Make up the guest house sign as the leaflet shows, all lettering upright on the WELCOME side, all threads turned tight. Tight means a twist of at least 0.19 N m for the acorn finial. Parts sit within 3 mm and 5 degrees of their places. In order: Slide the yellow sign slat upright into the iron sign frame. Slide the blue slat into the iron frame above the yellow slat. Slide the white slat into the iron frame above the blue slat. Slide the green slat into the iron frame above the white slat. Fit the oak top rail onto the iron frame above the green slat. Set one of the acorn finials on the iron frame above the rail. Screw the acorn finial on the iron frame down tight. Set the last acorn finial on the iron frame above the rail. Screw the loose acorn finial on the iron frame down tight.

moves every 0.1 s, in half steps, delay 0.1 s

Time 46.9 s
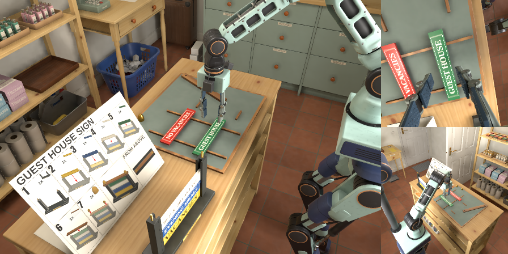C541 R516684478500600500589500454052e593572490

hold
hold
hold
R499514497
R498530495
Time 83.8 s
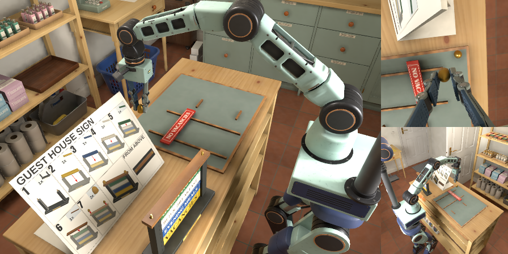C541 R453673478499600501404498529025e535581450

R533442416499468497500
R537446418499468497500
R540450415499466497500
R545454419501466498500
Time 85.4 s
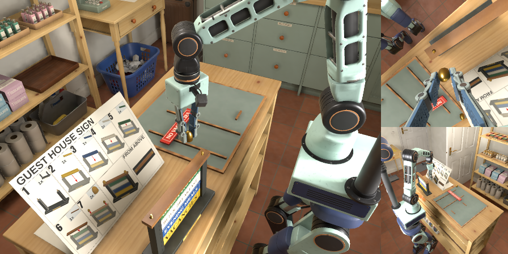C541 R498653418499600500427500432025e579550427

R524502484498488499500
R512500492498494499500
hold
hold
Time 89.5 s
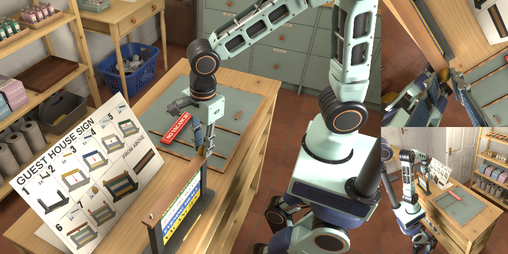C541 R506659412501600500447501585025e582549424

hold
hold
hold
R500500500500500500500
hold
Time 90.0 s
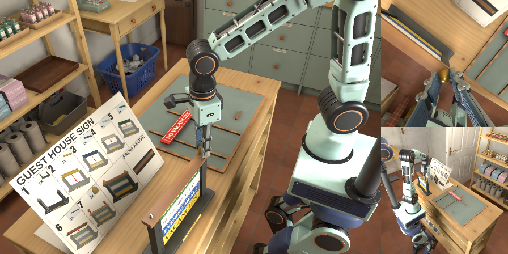C541 R506659412501600500464500593024e582549424

R497500501
hold
R500500500500500500500
hold
hold
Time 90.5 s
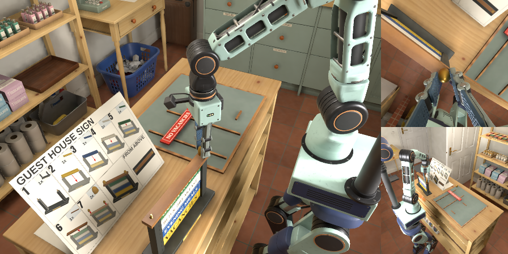C541 R506659412501600500464500593024e582549424

hold
R500500500500500500513
hold
hold
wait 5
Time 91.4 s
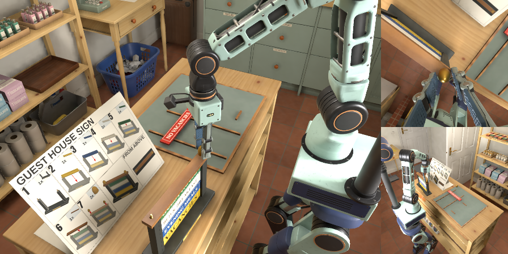C541 R506659412501600500464500593038e582549424

hold
R500502500499498502500
R501502498499488502500
R503500499499450502500
R500500500500412500500
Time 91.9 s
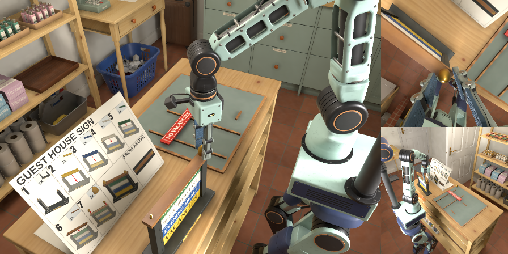C541 R506659412500600500457500590038e583549424

R500500500500396500500
R500502500500394500500
R500500500499392502500
R500500500499392502500
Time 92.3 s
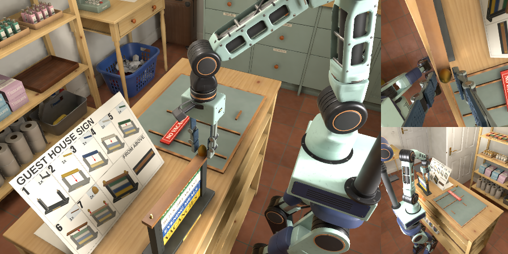C541 R506660412500600500406500534038e583549425

R500500500500392500500
R500500500500392500500
R500500500500394500500
R502500501500392500500
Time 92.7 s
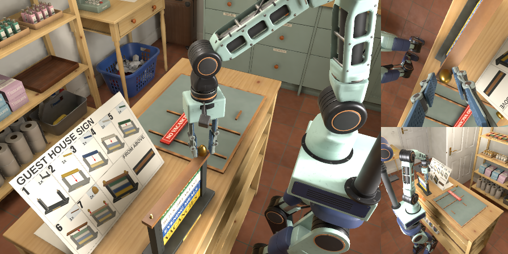C541 R506660412500600500410500456038e583549425

R500500500500390500500
R500500500498392499500
R500500500500394500500
R500500500500392500500
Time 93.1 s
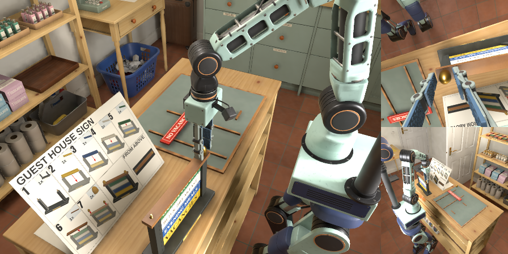C541 R506660412500600500470500405038e583549426

R500500500500392500500
R500500500500392500500
R500500500500394500500
R500500500500394500500
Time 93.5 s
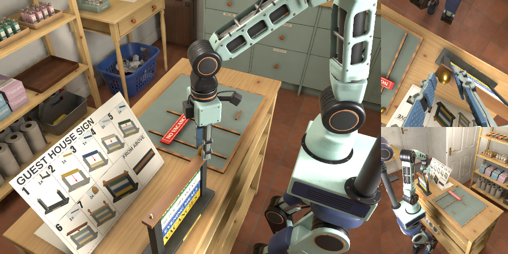C541 R506659412500600500548500412038e582549426

R500500500500392500500
R500500500498392499500
R500500500498392499500
R500500500499392502500
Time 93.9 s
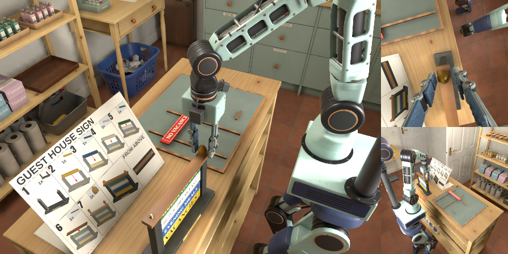C541 R506660412501600500597499474038e582549427

R500500500499392502500
R500500500500404500500
R500500500500442500500
R500500500500480500500
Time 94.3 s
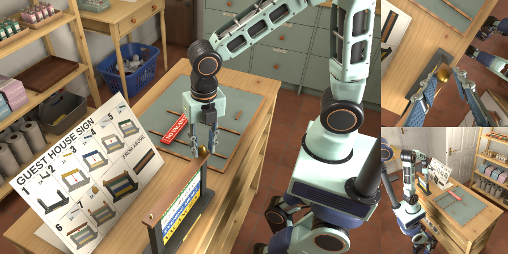C541 R506660412500600500589500545038e582549428

hold
R500500500500500500476
hold
hold
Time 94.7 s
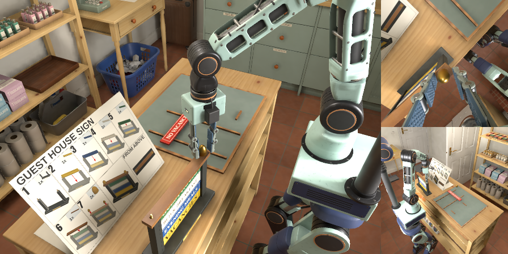C541 R506660412500600500587500549030e582549428

hold
R504500502500512500500
R504500502500550500500
R504500502501588498500
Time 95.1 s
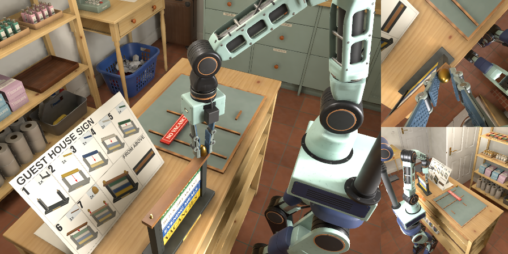C541 R505660411500600500591500542025e582549427

R504500502501606498500
R504500502501608498500
R504500502501610498500
R504500502501610498500
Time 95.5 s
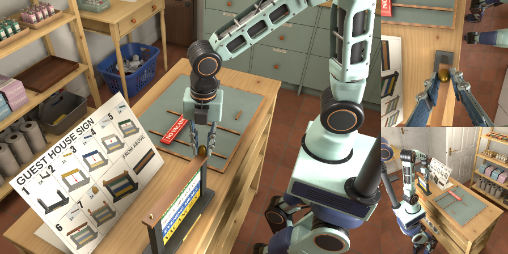C541 R505660411499600500595501467025e582549427

R506500502501610498500
R506500502499612497500
R506500500499610497500
R504500500501610498500
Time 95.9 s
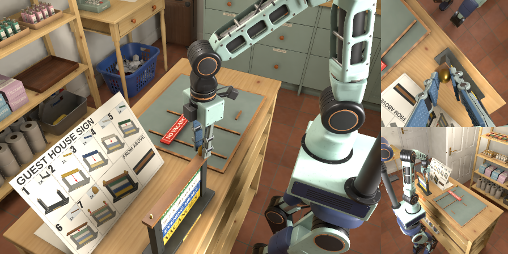C541 R505660412500600500541500409025e582549426

R504500500501608498500
R503500499501610498500
R503500499500610500500
R502500501500610500500
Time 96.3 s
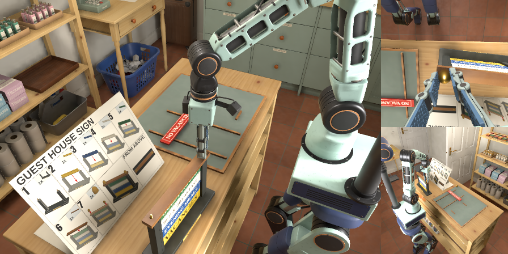C541 R505660412500600501463501407024e582549425

R502500501500610500500
R502500501498610499500
R504500502498608499500
R504500502501608498500
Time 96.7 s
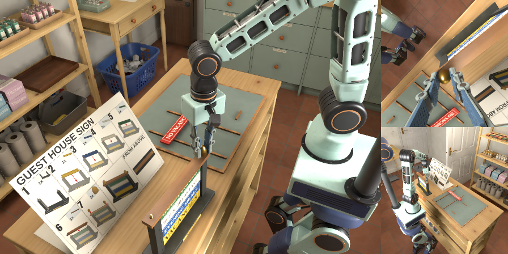C541 R505660411500600500407500463024e583549425

R504500502501610498500
R504498502501608498500
R504498502501608498500
R504498502501608498500
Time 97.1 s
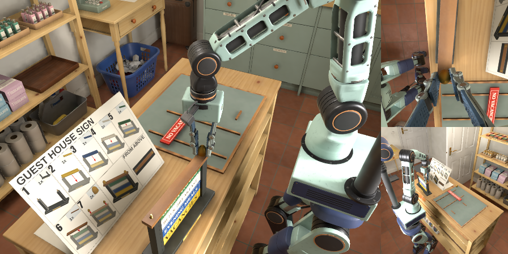C541 R505660411500600500409500542024e583549424

R506498502501608498500
R506498502501598498500
R506498500501560498500
hold
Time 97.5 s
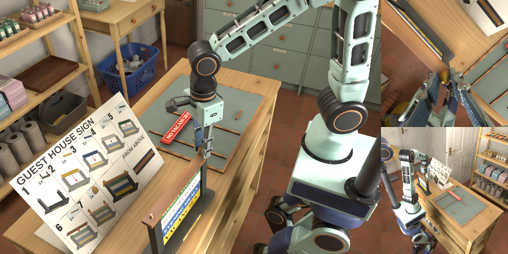C541 R505660412500600500460500592024e583549424

hold
R502500501500500500500
hold
hold
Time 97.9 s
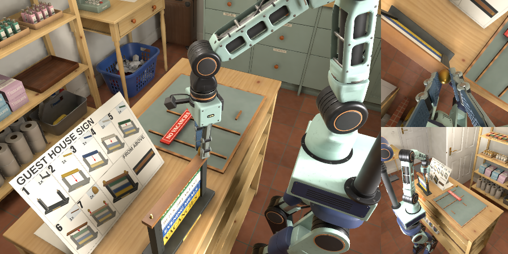C541 R505660412499600500464500593024e583549424

hold
hold
R500500500
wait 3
R500500500500500500514
hold
hold
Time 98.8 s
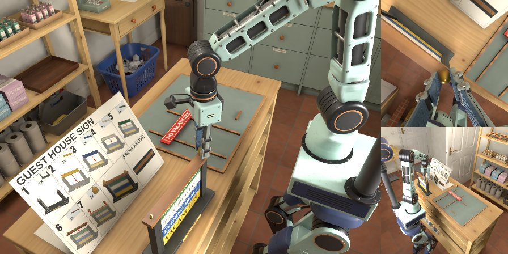C541 R505660412499600500464500593031e582549424

hold
hold
hold
R500500500500486500500
R500500500500446500500
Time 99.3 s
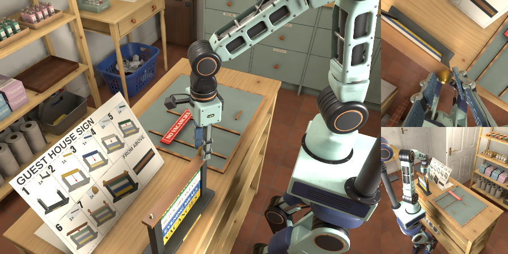C541 R505660412499600500463500593038e582549424

R500500500500410500500
R500500500500396500500
R500500500500394500500
R500500500500392500500
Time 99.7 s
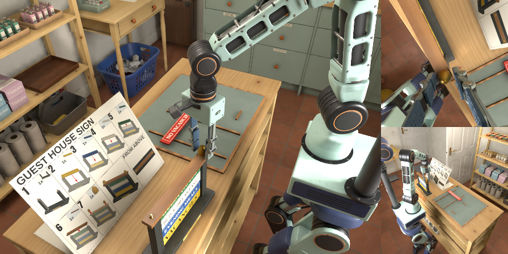C541 R505660412500600500414500551038e582549424

R500500500500392500500
R500500500500392500500
R500500500500392500500
R500500500498392499500
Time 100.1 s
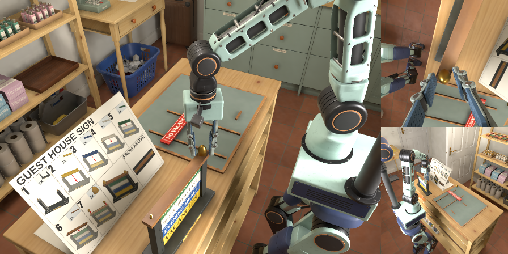C541 R505660412500600500404500473038e582549425

R500500500498392499500
R500500500500392500500
R500500500500392500500
R500500500500392500500
